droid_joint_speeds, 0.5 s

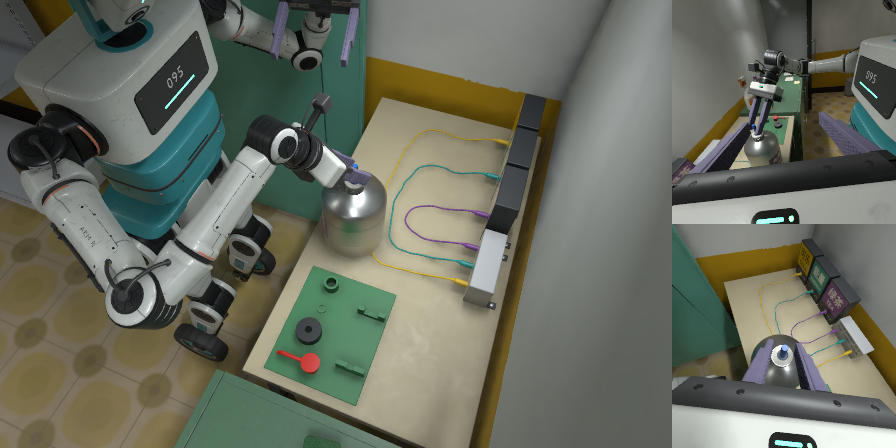R joints 79 30 -65 107 -103 73 14, 497 30 211, 31 56 -77, 87 -49 0, 39. L joints 32 34 22 127 -66 99 -14, 347 165 346, 19 -93 -31, -98 -20 0, 128. Torso joints 382. Base. Camera 709 -528 927, -23 50 -83, 92 38 -3

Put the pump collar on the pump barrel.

[0.07, 0.13, 0.09, 0.06, 0.19, 0.13, -0.09, 0.44, 0.00, 0.00, 0.00, 0.00, 0.00, 0.00, 0.00, 0.00, 0.000, 0.000, 0.000, 0.000]
